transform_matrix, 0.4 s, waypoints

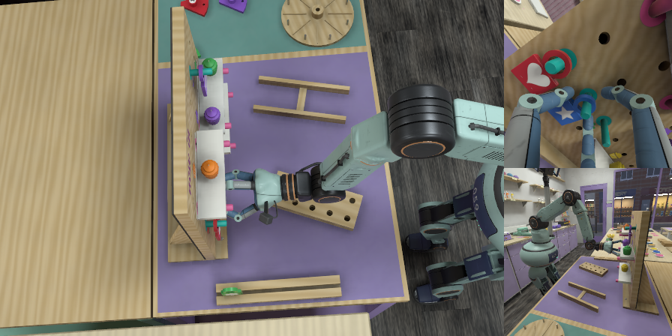R 701 -46 183, 100 -2 -9, 4 -85 53, 48, tips 0 -32 146, 27 15 146, -29 17 146. Base. Camera 573 342 1368, 3 -35 -94, -100 6 -6
matrix: 0.087 0.036 0.996 0.701 0.534 -0.845 -0.016 -0.046 0.841 0.533 -0.093 0.183; gripper: 0.048; thumb: 0.000 -0.032 0.146; index: 0.027 0.015 0.146; middle: -0.029 0.017 0.146
base: 0.000 0.000 0.000

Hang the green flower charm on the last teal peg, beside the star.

matrix: 0.087 0.036 0.996 0.701 0.534 -0.845 -0.016 -0.046 0.841 0.533 -0.093 0.187; gripper: 0.049; index: 0.027 0.016 0.146; middle: -0.028 0.016 0.146
